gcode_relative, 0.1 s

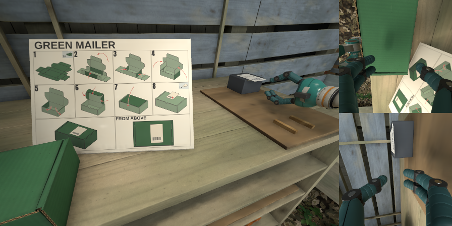R 533 -574 881, 99 -1 -14, -14 0 -99, 30, tips 0 -24 145, 12 23 147, -12 23 147. L 431 186 953, 9 0 -100, 100 3 9, 78, tips 0 48 146, 12 -47 147, -12 -47 147. Base. Head -20 30. Camera 193 -32 1059, 81 -30 -50, -34 -94 0

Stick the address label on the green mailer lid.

T1 G91 G1 X0.0 Y0.0 Z0.0 A0.0 B0.0 C0.0 S30.6
T2 G91 G1 X0.0 Y0.0 Z0.0 A0.0 B0.0 C0.0 S77.8
M100 (base) 6.8 -13.7 0.0
